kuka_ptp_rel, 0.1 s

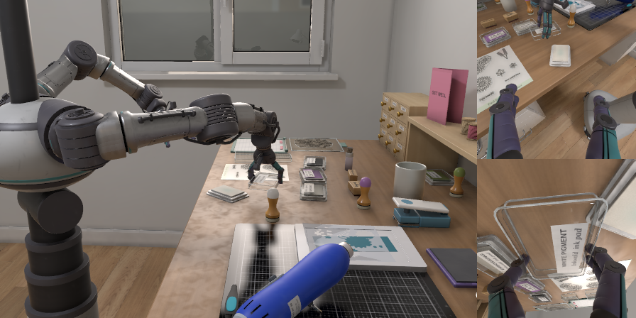R joints 97 22 63 53 -68 -55 -95, 504 -146 806, 29 18 -94, -52 85 0, 63, tips 0 -37 96, 8 37 97, -8 37 97. L joints 126 29 23 85 21 -47 -21, 412 112 880, 12 -76 -64, -99 -9 -8, 83, tips 0 50 97, 8 -50 97, -8 -49 97. Torso joints 215. Camera -267 -919 1176, 63 72 -28, 75 -66 0

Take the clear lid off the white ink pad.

R: PTP_REL {A1 -0.25, A2 -0.86, A3 -0.94, A4 -1.55, A5 -0.08, A6 0.32, A7 3.19}
R: GRIP(48.1)
